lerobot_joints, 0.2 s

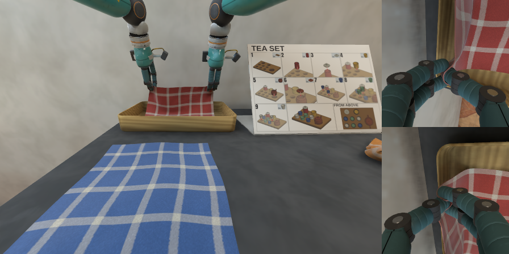R joints 116 34 -86 50 86 -68 -137, 742 -85 923, 41 1 -91, -91 -1 -41, 0, tips 0 -3 144, 12 -1 147, -12 5 147. L joints 116 45 -89 58 -92 66 -139, 741 163 926, 41 0 -91, -91 -1 -41, 0, tips 0 5 146, 12 -4 147, -12 -3 147. Torso joints 410. Base. Head 0 23. Camera 192 0 975, 92 0 -39, 0 -100 0
{"right_j1.pos": 116.3, "right_j2.pos": 34.2, "right_j3.pos": -85.8, "right_j4.pos": 49.7, "right_j5.pos": 85.9, "right_j6.pos": -68.0, "right_j7.pos": -137.1, "right_grip.pos": 0, "right_thumb_x.pos": 0.0, "right_thumb_y.pos": -2.5, "right_thumb_z.pos": 144.2, "right_index_x.pos": 11.5, "right_index_y.pos": -0.6, "right_index_z.pos": 146.8, "right_middle_x.pos": -11.5, "right_middle_y.pos": 5.1, "right_middle_z.pos": 147.4, "left_j1.pos": 115.7, "left_j2.pos": 45.0, "left_j3.pos": -88.6, "left_j4.pos": 57.6, "left_j5.pos": -91.9, "left_j6.pos": 65.9, "left_j7.pos": -138.9, "left_grip.pos": 0, "left_thumb_x.pos": 0.0, "left_thumb_y.pos": 4.7, "left_thumb_z.pos": 146.1, "left_index_x.pos": 11.5, "left_index_y.pos": -4.2, "left_index_z.pos": 147.5, "left_middle_x.pos": -11.5, "left_middle_y.pos": -3.2, "left_middle_z.pos": 146.9, "t1.pos": 410.1, "forward.pos": 0.0, "left.pos": 0.0, "turn_left.pos": 0.0, "pan.pos": 0.0, "tilt.pos": 22.9}

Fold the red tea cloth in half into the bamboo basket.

{"right_j1.pos": 116.0, "right_j2.pos": 34.1, "right_j3.pos": -85.6, "right_j4.pos": 49.6, "right_j5.pos": 86.4, "right_j6.pos": -68.6, "right_j7.pos": -137.4, "right_grip.pos": 0, "right_thumb_x.pos": 0.0, "right_thumb_y.pos": 6.1, "right_thumb_z.pos": 140.0, "right_index_x.pos": 11.5, "right_index_y.pos": -9.1, "right_index_z.pos": 142.0, "right_middle_x.pos": -11.5, "right_middle_y.pos": -5.4, "right_middle_z.pos": 142.6, "left_j1.pos": 115.3, "left_j2.pos": 45.0, "left_j3.pos": -88.5, "left_j4.pos": 57.5, "left_j5.pos": -91.4, "left_j6.pos": 66.3, "left_j7.pos": -139.3, "left_grip.pos": 0, "left_thumb_x.pos": 0.0, "left_thumb_y.pos": -7.8, "left_thumb_z.pos": 140.0, "left_index_x.pos": 11.5, "left_index_y.pos": 6.8, "left_index_z.pos": 142.2, "left_middle_x.pos": -11.5, "left_middle_y.pos": 6.9, "left_middle_z.pos": 142.2, "t1.pos": 410.1, "forward.pos": 0.0, "left.pos": 0.2, "turn_left.pos": 0.0, "pan.pos": 0.0, "tilt.pos": 22.9}
